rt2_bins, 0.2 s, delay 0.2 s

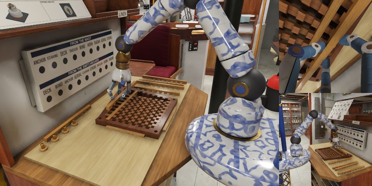R 565 -47 77, 16 -2 -99, 99 2 16, 35, tips 0 -9 146, 29 17 146, -29 18 148. Base. Camera 143 677 487, 37 -83 -43, -92 -39 -2

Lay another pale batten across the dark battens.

0 120 133 121 127 127 127 218 128 128 128 128 128 128 128 128 128 128 128 128
